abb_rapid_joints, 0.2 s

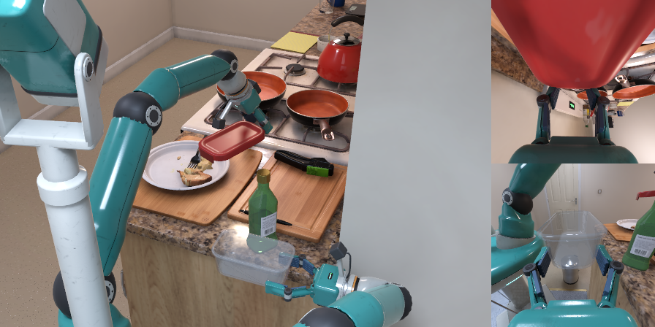R joints -18 79 53 58 103 55, 428 176 119, -74 67 0, 67 74 0, 75. L joints 34 29 56 -9 54 -15, 568 605 213, 48 19 -86, -37 93 0, 48. Torso joints 581. Camera 56 -599 938, 31 78 -54, 93 -37 0
T_ROB_R: MoveAbsJ [-18.5,79.4,53.1,58.3,102.5,55.1], vmax, fine, tool0;
T_ROB_R: g_MoveTo 75.3;
T_ROB_L: MoveAbsJ [33.7,29.5,55.5,-9.1,53.7,-14.8], vmax, fine, tool0;
T_ROB_L: g_MoveTo 48.0;
Set_torso [580.7];

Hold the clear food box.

T_ROB_R: MoveAbsJ [-18.5,79.4,53.1,58.3,102.7,55.0], vmax, fine, tool0;
T_ROB_R: g_MoveTo 66.0;
T_ROB_L: MoveAbsJ [33.2,36.7,50.9,-16.3,49.9,-1.6], vmax, fine, tool0;
T_ROB_L: g_MoveTo 38.4;
